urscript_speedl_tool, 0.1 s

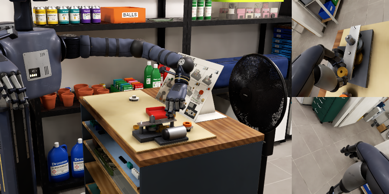R -374 284 910, 0 100 0, 82 0 -58, 96, tips 15 -12 123, 21 106 124, 4 106 125, -13 107 122, -28 104 102. L 114 494 1373, 1 100 2, 44 -2 90, 18, tips 15 -30 124, 24 -63 125, 6 -63 125, -10 -41 58, -21 -40 52. Base. Camera 590, 0 29 96, 100 0 0

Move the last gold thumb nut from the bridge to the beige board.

speedl(in_tool([0.000, 0.000, 0.000, 0.00, 0.00, 0.00]), a=5) # right
rq_move(0) # right
set_thumb([0.000, 0.000, 0.000]) # right
set_index([0.000, 0.000, 0.000]) # right
set_middle([0.000, 0.000, 0.000]) # right
set_ring([0.000, 0.000, 0.000]) # right
set_little([0.000, 0.000, 0.000]) # right
speedl(in_tool([0.000, 0.000, 0.000, 0.07, -0.02, -1.67]), a=5) # left
rq_move(247) # left
set_thumb([0.000, 0.000, 0.000]) # left
set_index([0.000, 0.000, 0.000]) # left
set_middle([0.000, 0.000, 0.000]) # left
set_ring([0.000, 0.000, 0.000]) # left
set_little([0.000, 0.000, 0.000]) # left
set_base([0.000, 0.000, 0.00])
